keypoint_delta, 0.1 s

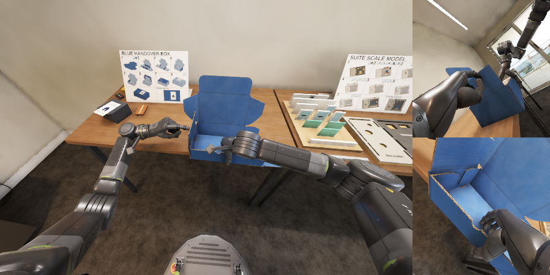R 85 509 347, 0 100 -3, -13 3 99, 54, tips 15 14 124, 21 86 125, 4 79 125, -12 74 122, -28 75 109. L -109 441 410, 85 53 5, -53 85 -2, 0, tips 33 -78 95, 29 -112 120, 6 -40 64, -10 -37 59, -22 -37 55. Base. Head 4 43. Camera 1327, 0 74 67, 100 0 0

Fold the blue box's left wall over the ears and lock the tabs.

R500512500502498504506502475i500490500m500500500r500500500l500500500 L504498503498502496498503496t501500500i500500501m500500500r500500500l500500500 B500500500
